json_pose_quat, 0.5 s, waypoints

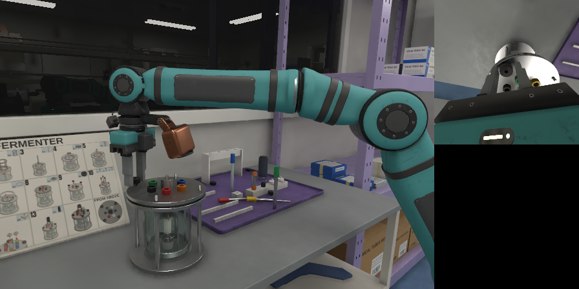R 684 565 993, 0 0 -100, 46 -89 0, 34. Base. Camera 18 842 1212, 77 -61 -19, -62 -78 2
{"arm": {"position": [0.684, 0.565, 0.993], "rotation": [0.002, -0.971, -0.238, -0.003], "gripper": 0.034}, "base": [0.000, 0.000, 0.000]}

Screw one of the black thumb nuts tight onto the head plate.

{"arm": {"position": [0.684, 0.565, 0.992], "rotation": [0.001, -0.998, 0.055, -0.002], "gripper": 0.000}}
